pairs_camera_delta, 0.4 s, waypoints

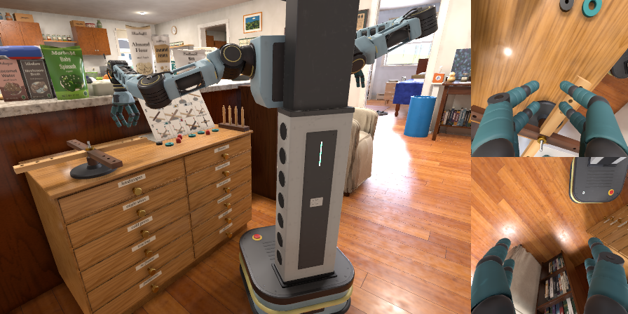R 580 -364 1273, 3 94 33, -98 10 -19, 112, tips 19 -66 131, 19 66 131, -19 66 131, -19 -66 131. L -467 -144 1071, 2 95 30, 96 6 -26, 30, tips 19 23 131, 19 -23 131, -19 -23 131, -19 23 131. Base. Camera 1036, -3 -94 -34

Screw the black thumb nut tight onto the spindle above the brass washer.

R: position x=+0 y=+0 z=+0 | L: position x=+54 y=+11 z=+57 rotation rx=+0.2 ry=-26.0 rz=-9.5 grip=-1 thumb thumb_x=+0 thumb_y=+0 thumb_z=+0 index index_x=+0 index_y=+0 index_z=+0 middle middle_x=+0 middle_y=+0 middle_z=+0 ring ring_x=+0 ring_y=+0 ring_z=+0 | base forward=+0 left=+0 turn_left=+0.0
